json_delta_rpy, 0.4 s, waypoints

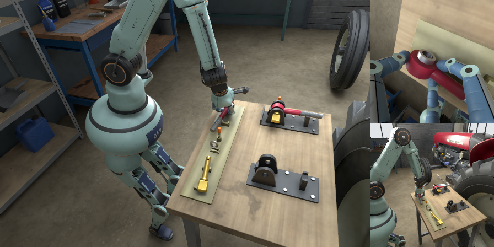R 330 153 29, 8 44 -90, -17 -88 -44, 36, tips 0 -47 146, 12 9 145, -13 9 145. Base. Camera 520 -659 671, -33 68 -65, 93 37 -9

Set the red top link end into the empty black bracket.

{"arm": {"position": {"x": 8.3, "y": -12.0, "z": 70.2}, "rotation": {"roll": -1.4, "pitch": -0.4, "yaw": 3.9}, "grip": 0.15, "thumb": {"thumb_x": 0.0, "thumb_y": 30.7, "thumb_z": -8.4}, "index": {"index_x": -29.1, "index_y": -20.1, "index_z": -25.1}, "middle": {"middle_x": 29.6, "middle_y": -19.5, "middle_z": -25.1}}, "base": {"forward": -0.2, "left": 0.1, "turn_left": 0.0}}
